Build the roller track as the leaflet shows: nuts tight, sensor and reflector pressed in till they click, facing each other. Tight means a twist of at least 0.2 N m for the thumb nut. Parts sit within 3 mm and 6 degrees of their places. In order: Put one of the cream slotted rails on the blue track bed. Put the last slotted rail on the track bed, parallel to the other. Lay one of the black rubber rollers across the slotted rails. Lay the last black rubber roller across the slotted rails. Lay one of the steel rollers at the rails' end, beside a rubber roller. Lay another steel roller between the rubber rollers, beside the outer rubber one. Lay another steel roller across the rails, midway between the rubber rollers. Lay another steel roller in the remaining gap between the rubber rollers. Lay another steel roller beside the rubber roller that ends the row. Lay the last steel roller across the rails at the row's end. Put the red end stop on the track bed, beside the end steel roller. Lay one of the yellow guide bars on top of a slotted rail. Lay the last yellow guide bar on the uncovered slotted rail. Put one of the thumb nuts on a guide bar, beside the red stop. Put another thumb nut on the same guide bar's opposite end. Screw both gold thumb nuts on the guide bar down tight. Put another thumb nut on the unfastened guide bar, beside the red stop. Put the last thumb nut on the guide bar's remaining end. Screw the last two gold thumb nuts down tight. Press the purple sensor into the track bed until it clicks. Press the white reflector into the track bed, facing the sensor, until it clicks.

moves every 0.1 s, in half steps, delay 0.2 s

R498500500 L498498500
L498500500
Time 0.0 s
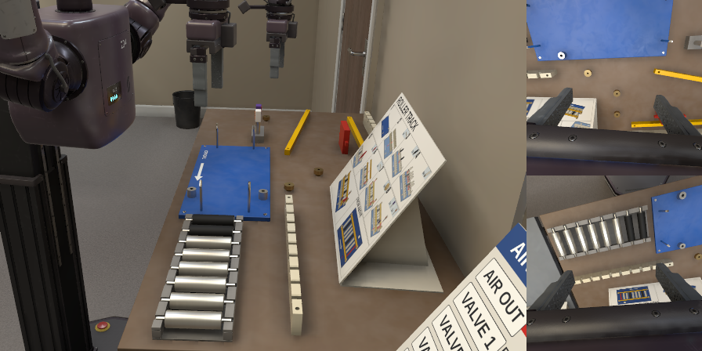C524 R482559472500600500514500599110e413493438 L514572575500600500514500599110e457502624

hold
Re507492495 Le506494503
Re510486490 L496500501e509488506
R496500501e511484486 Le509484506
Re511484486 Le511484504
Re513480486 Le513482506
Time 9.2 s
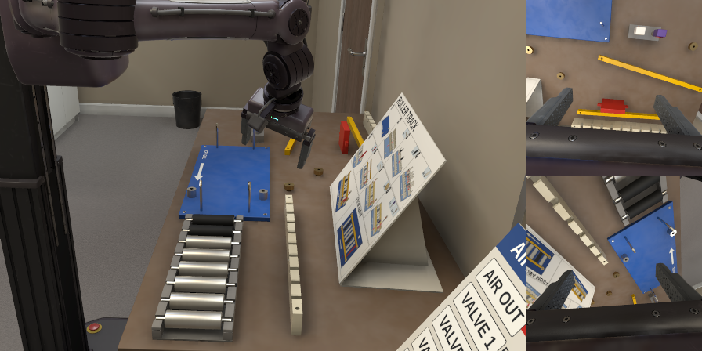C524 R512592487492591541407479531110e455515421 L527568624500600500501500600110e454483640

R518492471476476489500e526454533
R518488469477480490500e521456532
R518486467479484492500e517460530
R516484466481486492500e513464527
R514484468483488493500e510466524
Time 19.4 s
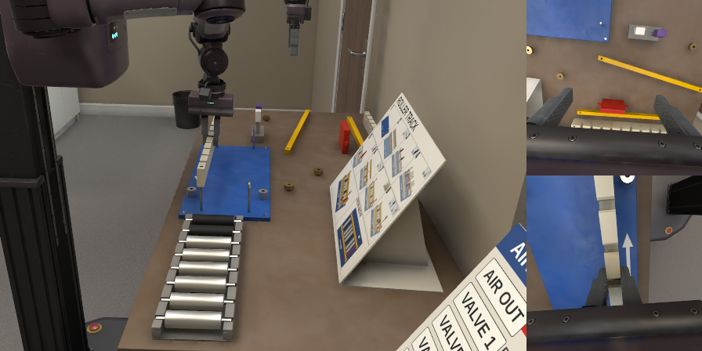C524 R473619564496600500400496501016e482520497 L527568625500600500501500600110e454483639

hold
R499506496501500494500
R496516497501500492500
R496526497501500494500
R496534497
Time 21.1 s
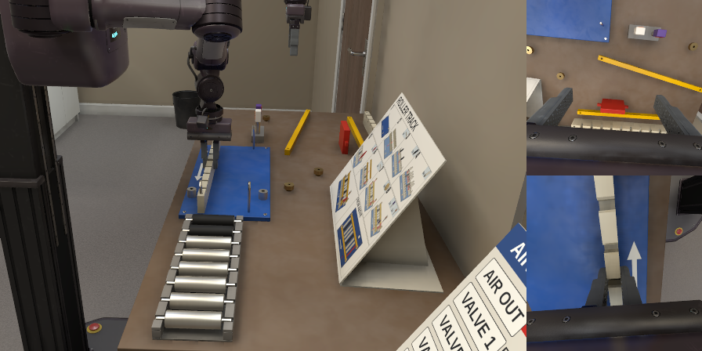C524 R473634564500600500400500501016e481528501 L527568624500600500501500600110e454483639

hold
hold
hold
hold
R496472497 L496498497500500500460
R497446493 L496498497500500500460
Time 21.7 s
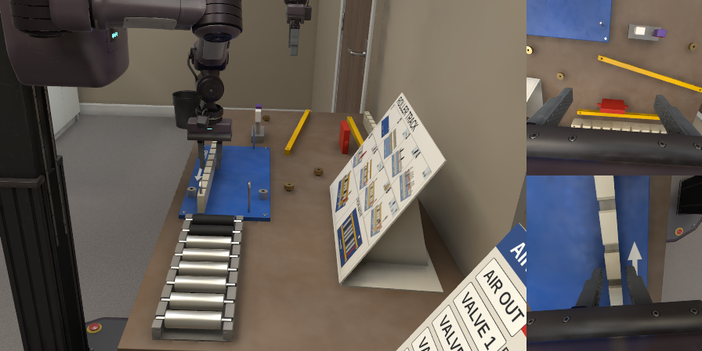C524 R473634564500600500400500501032e481528501 L527568625500600500501500600110e454483639

R501434470 L496498497500500500460
R507436442
R509454416e510458421
R510476400
R511488394
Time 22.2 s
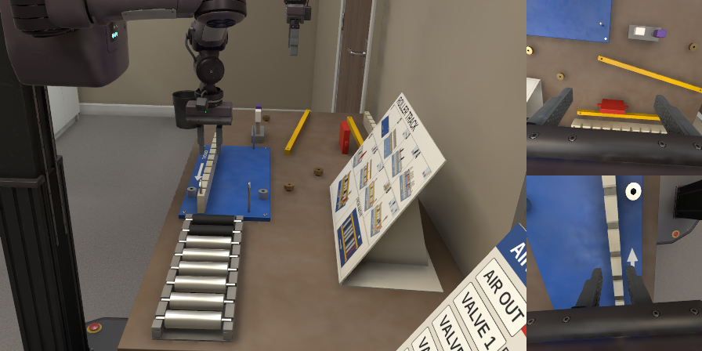C524 R474620553501600500400501501032e484517487 L527568625500600500501500600110e454483639

R511488396
R509488396 L498498500500500498460
R509488396e475478404 L498498500500500498460
R511488394e466476406 L496498499500500500460
R511486394e457480401 L496496497500500500473
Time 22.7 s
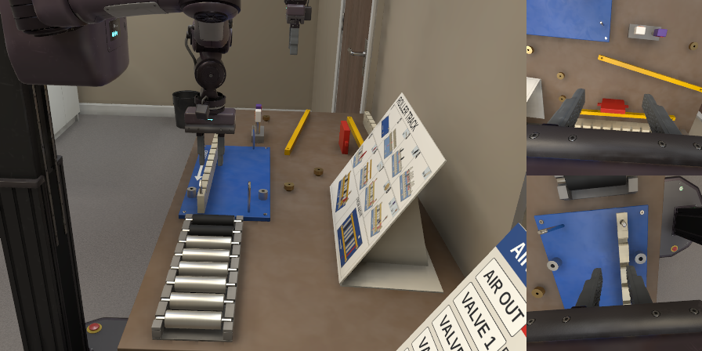C524 R477616524500600500400500501032e480512459 L527568624501600500501500600063e453483640

R511486394e450486405
R509488394e443490412 L496498497
R509490396e436492415
R511488396e426508413
R511488396e421522420
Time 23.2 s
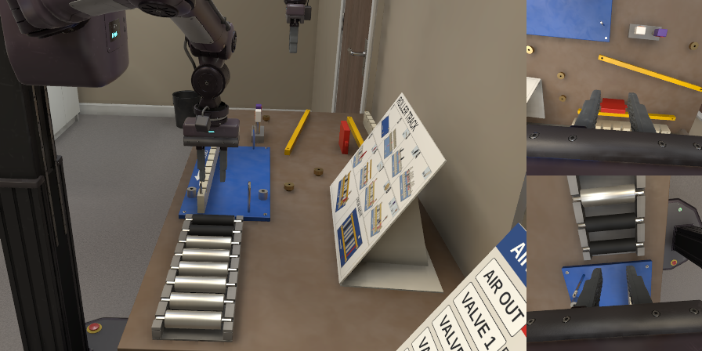C524 R481613495500600501400500501032e465508432 L527568624500600500501500600036e453483640

R511488396
R511488396
R511488396
R511488396
R511488396498500500500
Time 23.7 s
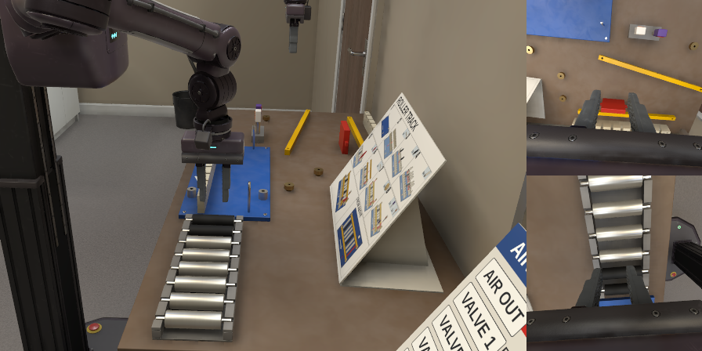C524 R484610466500600501400500501032e441513413 L527568624500600500501500600036e453483640

R511488398
R510488402e452508485
R509490420e471504493
R506492444
R501496472
